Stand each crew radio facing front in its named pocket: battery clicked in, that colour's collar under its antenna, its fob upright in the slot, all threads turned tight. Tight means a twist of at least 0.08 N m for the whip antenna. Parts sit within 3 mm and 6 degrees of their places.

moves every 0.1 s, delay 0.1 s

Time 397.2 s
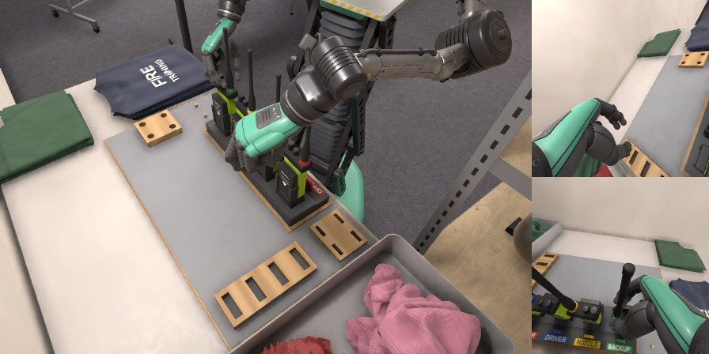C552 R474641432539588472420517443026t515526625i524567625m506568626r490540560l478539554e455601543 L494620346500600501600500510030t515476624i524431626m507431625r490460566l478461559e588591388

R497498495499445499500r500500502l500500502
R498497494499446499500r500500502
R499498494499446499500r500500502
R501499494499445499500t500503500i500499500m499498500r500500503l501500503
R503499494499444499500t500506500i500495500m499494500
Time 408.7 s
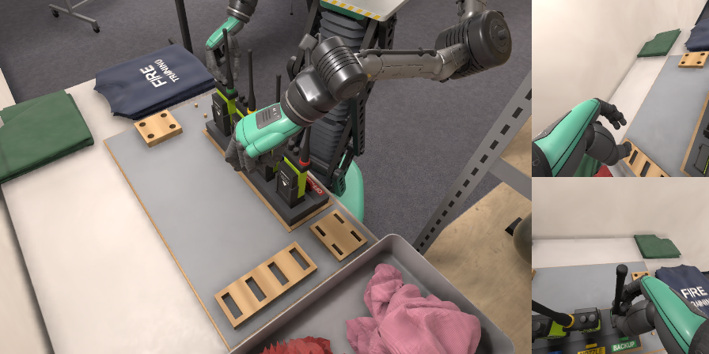C552 R474639432516587454401517498012t513532625i525559626m505560625r490542556l478542551e472617534 L494620346500600501600500510030t515476624i524431626m507431625r490460566l478461559e588591388

Rt501498500i499502500m500503500
Rt501497500i500504500m500505500
Rt501495500i500507500m500507500r500499502l500500503
Ri499506499m501504500r500499506l500499503
Rr500499505l501498506
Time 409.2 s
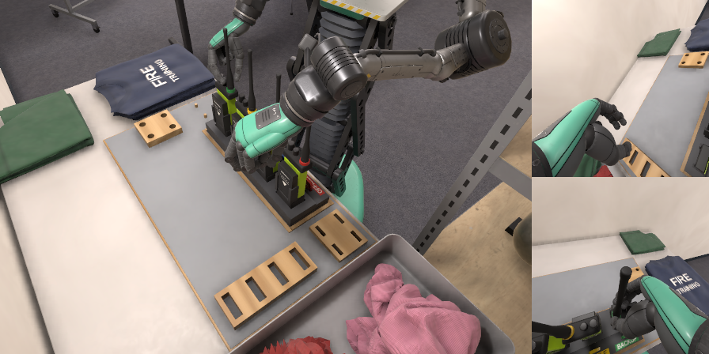C552 R474640432513588454402517504024t514527625i525565626m505567625r490541557l478541553e473618533 L494620346500600501600500510030t515476624i524431626m507431625r490460566l478461559e588591388

Rt501500500
R499500500500489500500r500500502l500500503
R497501499500474500500r500500502l500500502
R496501499500459500500r500500502
R496501498500450500500r500500502e456457527
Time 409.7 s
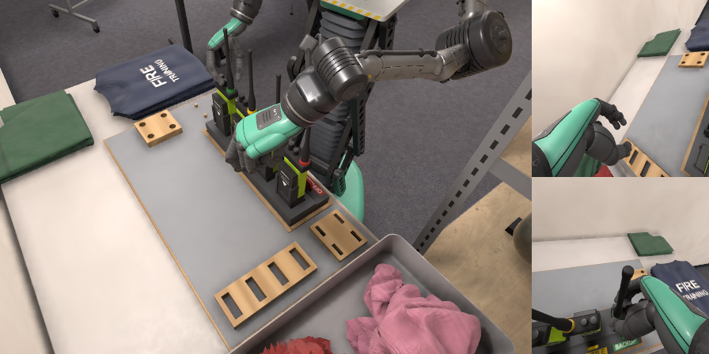C552 R474640432523588458403517481026t515526625i524568625m506567625r490540563l478540558e465611539 L494620345500600501600500510030t515476624i524431626m507431625r490460566l478461559e588591388

R496500497500445499500r500500502l500500501e455453517
R496499496500444499500r500500502e462459504
R497498495499444499500e472472490
R498498494499446499500e480486478
R499498494499446499500e487498465
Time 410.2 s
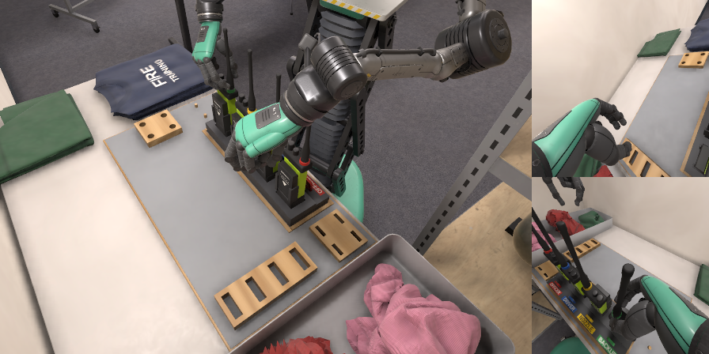C552 R473640431547588497461518410026t515527625i524568625m506567625r490540566l478540559e448595538 L494620346500600501600500510030t515476624i524431626m507431625r490460566l478461559e588591388

R500498494499444499500t500502499i500501500
R502498494499443499500t500506499i500496500m500495500
R504498495499444500500t500505500i500496500
R505499496500444500500m500495500
R505499496500444500500t500498500i500496500m500495500
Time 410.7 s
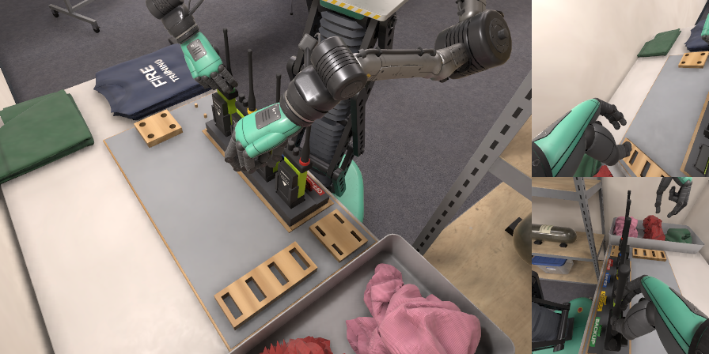C552 R474640430530588538554517418018t515531624i524565625m506563625r490540566l478540559e447597511 L494620345500600501600500510030t515476624i524431626m507431625r490460566l478461559e588591388

R505499497500448500500m500495500
R504499499500454500500i500496500m500495500
R502499500500468500500i500496500m500497500
Ri500496500m500500499
R500500501500497501500i500496500m500501499
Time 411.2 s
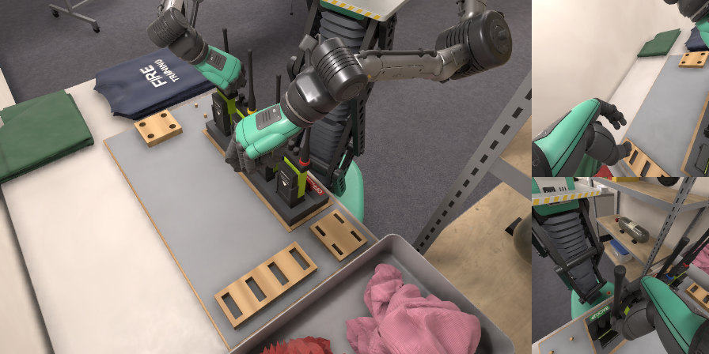C552 R474640429496587548596516478015t515529624i524559625m506558626r490540566l478540559e451594491 L494621345500600501600500510030t515476624i524431626m507431625r490460566l478461559e588591388

R500500501t500505499i499499499m500497499
R499500501500510500500t501512497i499496498m500493498r500500497l501500498
R497500501500526500500
R496501502500542500500t502512497i499495498m499493497r500500497l501500497
R495501503499552500500t503513497i499494498m499491496r500500497
